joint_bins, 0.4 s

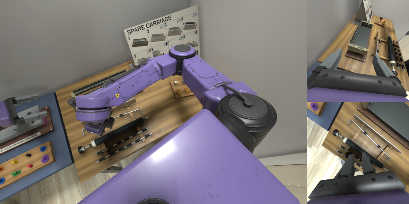R joints 71 23 98 124 26 115 21, 347 29 980, 17 14 -97, 62 -78 0, 26. L joints 111 28 13 68 61 -80 75, 594 210 972, 5 -87 -50, -100 -6 0, 94. Torso joints 803. Base. Head -36 63. Camera 102 -37 1499, 37 -27 -89, -59 -81 0

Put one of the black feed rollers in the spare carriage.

110 155 121 141 132 84 85 72 128 128 128 128 128 128 128 255 128 128 128 128 128 128
